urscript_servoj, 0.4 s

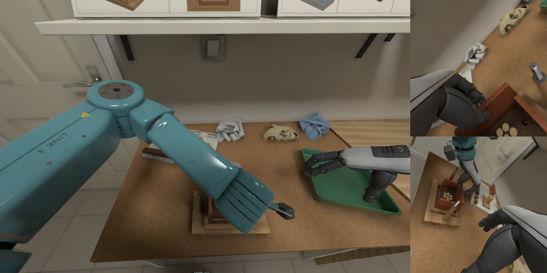R joints 80 82 -54 126 108 -67 -22, 413 -265 192, 0 0 -100, 42 91 0, 96, tips 15 -12 123, 21 106 124, 4 106 125. L joints 106 2 -102 122 56 -103 128, 404 -22 100, 3 1 -100, -99 -15 -4, 5, tips 17 -37 124, 23 -57 126, 4 -57 126. Torso joints 201. Base. Head 11 43. Camera 196 15 499, 72 13 -68, 18 -98 0
servoj([1.3878, 1.4277, -0.9483, 2.2077, 1.8913, -1.1751, -0.3872]) # right
rq_move(0) # right
set_thumb([0.015, -0.012, 0.123]) # right
set_index([0.021, 0.106, 0.124]) # right
set_middle([0.004, 0.106, 0.125]) # right
servoj([1.8516, 0.0428, -1.7778, 2.1340, 0.9774, -1.8050, 2.2289]) # left
rq_move(243) # left
set_thumb([0.017, -0.037, 0.124]) # left
set_index([0.023, -0.057, 0.126]) # left
set_middle([0.004, -0.057, 0.126]) # left
set_torso([0.201])
set_base([0.000, 0.000, 0.0000])
set_head([0.1839, 0.7528])

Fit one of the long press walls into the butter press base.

servoj([1.8457, 0.0358, -1.7868, 2.1308, 0.9672, -1.8130, 2.2421]) # left
rq_move(255) # left
set_thumb([0.018, -0.055, 0.117]) # left
set_index([0.021, -0.047, 0.122]) # left
set_middle([0.004, -0.051, 0.123]) # left
set_base([0.000, 0.000, 0.0001])
